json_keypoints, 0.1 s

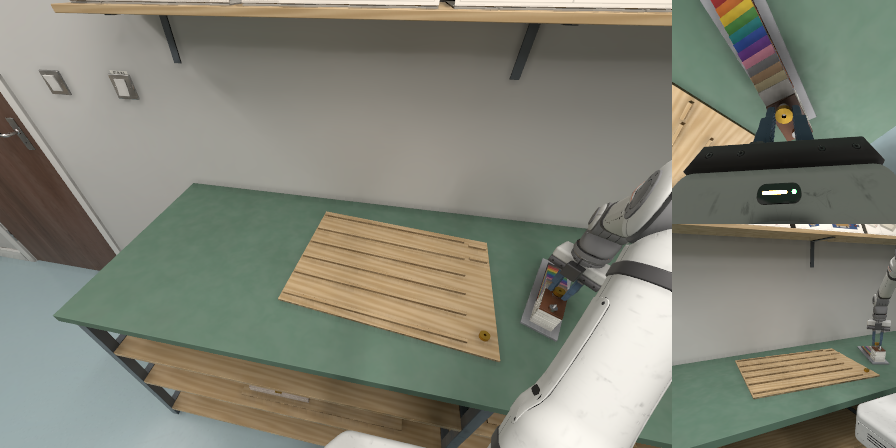R 556 -303 94, 0 0 -100, -76 -65 0, 24. Base. Camera 7 167 698, 75 15 -65, 19 -98 0
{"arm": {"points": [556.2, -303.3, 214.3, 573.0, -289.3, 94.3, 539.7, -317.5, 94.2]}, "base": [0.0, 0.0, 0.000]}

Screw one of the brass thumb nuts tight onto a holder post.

{"arm": {"points": [555.9, -303.2, 214.2, 572.3, -299.3, 94.3, 540.8, -307.2, 94.1]}}
